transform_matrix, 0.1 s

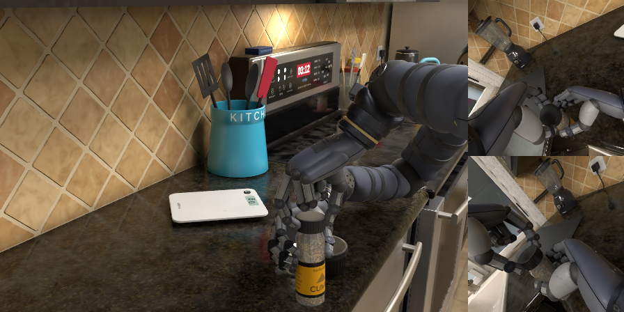R 480 -62 1033, 7 97 -24, 100 -8 0, 35, tips 16 20 124, 21 69 125, 4 71 125, -12 71 122, -28 87 110. L 481 -64 1089, 0 -1 -100, -99 16 0, 35, tips 14 -20 124, 24 -71 126, 6 -69 125, -10 -43 56, -22 -42 51. Camera 740 573 1395, -21 -93 -30, -98 22 0
right matrix: 0.020 0.997 0.074 0.480 0.237 -0.077 0.969 -0.062 0.971 -0.002 -0.237 1.033; gripper: 0.035; thumb: 0.016 0.020 0.124; index: 0.021 0.069 0.125; middle: 0.004 0.071 0.125; ring: -0.012 0.071 0.122; little: -0.028 0.087 0.110
left matrix: -0.162 -0.987 0.001 0.481 -0.987 0.162 -0.007 -0.064 0.007 -0.002 -1.000 1.089; gripper: 0.035; thumb: 0.014 -0.020 0.124; index: 0.024 -0.071 0.126; middle: 0.006 -0.069 0.125; ring: -0.010 -0.043 0.056; little: -0.022 -0.042 0.051

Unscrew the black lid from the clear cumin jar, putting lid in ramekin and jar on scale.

right matrix: 0.019 0.997 0.076 0.480 0.237 -0.078 0.968 -0.062 0.971 -0.001 -0.238 1.033; gripper: 0.021; thumb: 0.018 0.063 0.107; index: 0.020 0.045 0.117; middle: 0.005 0.056 0.120; ring: -0.011 0.063 0.120; little: -0.028 0.088 0.110
left matrix: 0.320 -0.947 -0.001 0.479 -0.947 -0.320 0.004 -0.064 -0.004 0.000 -1.000 1.088; gripper: 0.020; thumb: 0.021 -0.064 0.106; index: 0.020 -0.046 0.118; middle: 0.005 -0.049 0.117
